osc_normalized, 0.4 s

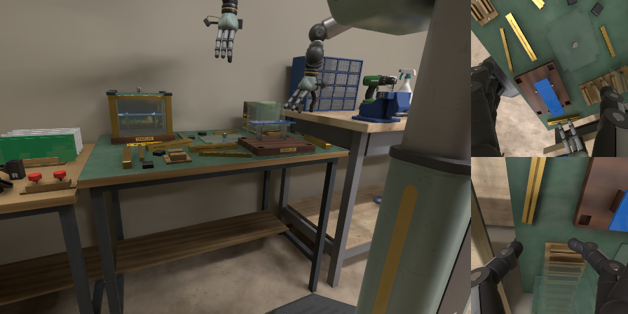R 561 -235 934, 9 -1 -100, -14 99 -2, 57, tips 0 -44 145, 23 103 129, 0 31 146, -23 103 129. L 621 136 1138, 2 4 -100, 84 -54 -1, 126, tips 0 76 145, 23 -74 147, 0 -74 147, -23 -74 147. Base. Camera -308 513 1027, 87 -40 -29, -41 -91 3

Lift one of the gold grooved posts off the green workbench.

[0.118, -0.267, -0.254, 0.038, 0.151, -0.490, 0.37, 0.000, 0.048, -0.003, 0.000, 0.000, 0.000, 0.000, -0.029, -0.002, 0.000, 0.000, 0.000, 0.000, -0.002, 0.000, 0.000, 0.000, 0.000, -1.00, 0.000, 0.000, 0.000, 0.000, 0.000, 0.000, 0.000, 0.000, 0.000, 0.000, 0.000, 0.000, 0.000, 0.000, 0.000]
